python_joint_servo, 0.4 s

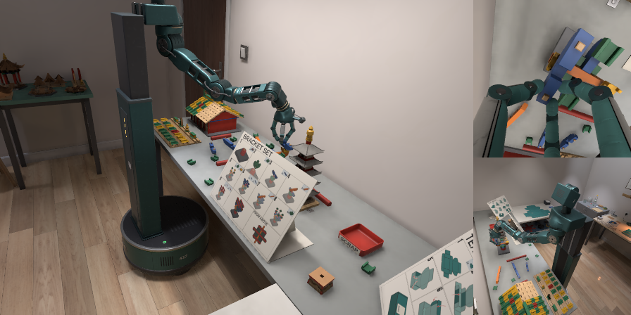R joints 63 54 53 31 -80 131, 403 -514 164, 1 0 -100, -98 21 -1, 23, tips 0 -21 152, 16 9 151, -16 9 151. Torso joints 638. Base. Camera -503 -1500 729, 50 74 -45, 84 -53 5
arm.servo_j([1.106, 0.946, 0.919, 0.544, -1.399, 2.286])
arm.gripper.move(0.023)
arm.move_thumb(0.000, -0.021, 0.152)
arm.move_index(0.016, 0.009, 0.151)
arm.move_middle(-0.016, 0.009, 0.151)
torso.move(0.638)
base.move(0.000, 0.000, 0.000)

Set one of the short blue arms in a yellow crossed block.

arm.servo_j([1.105, 0.937, 0.906, 0.545, -1.379, 2.275])
arm.gripper.move(0.007)
arm.move_thumb(0.000, -0.016, 0.150)
arm.move_index(0.016, 0.006, 0.150)
arm.move_middle(-0.016, 0.006, 0.150)
